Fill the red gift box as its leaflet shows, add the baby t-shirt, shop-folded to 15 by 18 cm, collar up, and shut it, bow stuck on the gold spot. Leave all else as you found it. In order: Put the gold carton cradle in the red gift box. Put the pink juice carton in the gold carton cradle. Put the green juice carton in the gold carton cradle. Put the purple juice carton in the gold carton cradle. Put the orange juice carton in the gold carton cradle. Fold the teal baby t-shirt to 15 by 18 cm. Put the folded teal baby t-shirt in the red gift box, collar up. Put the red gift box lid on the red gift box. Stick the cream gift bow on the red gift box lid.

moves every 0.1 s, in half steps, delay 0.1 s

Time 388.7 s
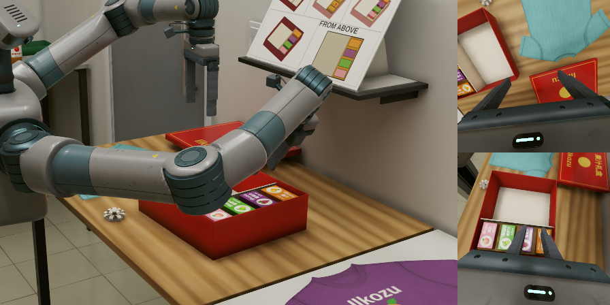C519 R521640626469583546583500556039e486611537 L485626700500600500458500591128e425574760

B459508517
B449510520
B442512523
B440513524
B441512524
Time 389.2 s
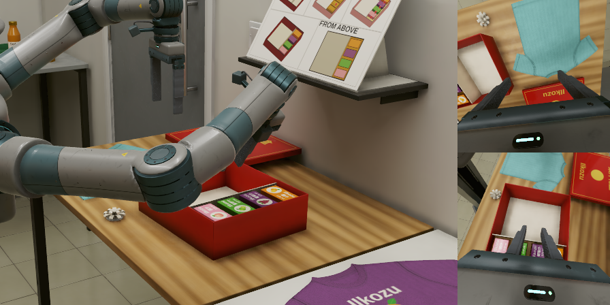C519 R496640631466583544578500562039e466611541 L454625703500600500452500588128e387574758

B446511522
B454509519
B466507514
B479504509
hold
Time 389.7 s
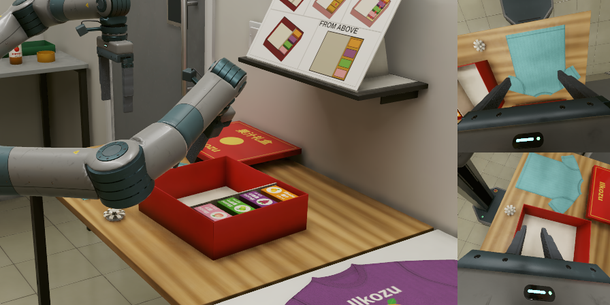C519 R472639635463583541574500567039e450611543 L426625704500600500446500584128e359574754

hold
hold
hold
hold
hold
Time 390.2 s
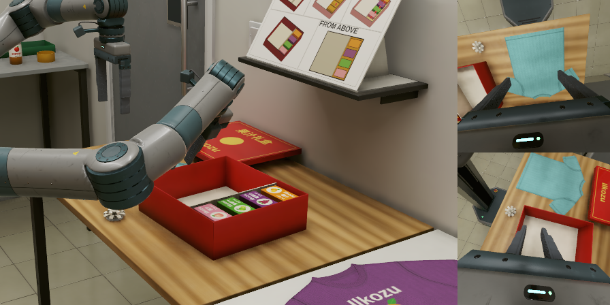C519 R473640636462583541574500568039e451611543 L427626704499600500446500584128e359574754

hold
hold
hold
hold
hold
